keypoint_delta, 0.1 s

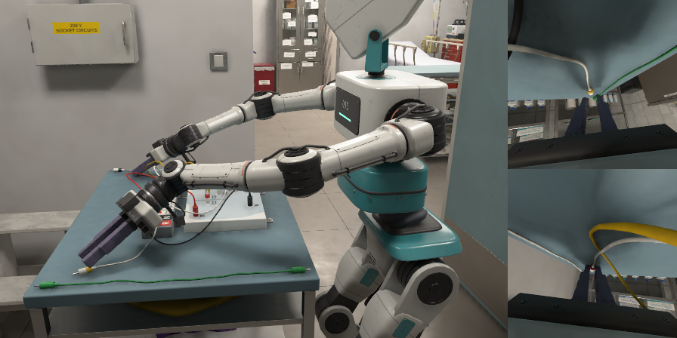R -407 504 1471, -77 56 31, -37 0 -93, 13. L -362 485 854, -71 53 -47, 55 0 -84, 23. Base. Camera 523, 0 32 95, 100 2 0

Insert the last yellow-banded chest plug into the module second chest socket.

R500501500495499488504499512 L500504501500500500500500500 B500500500
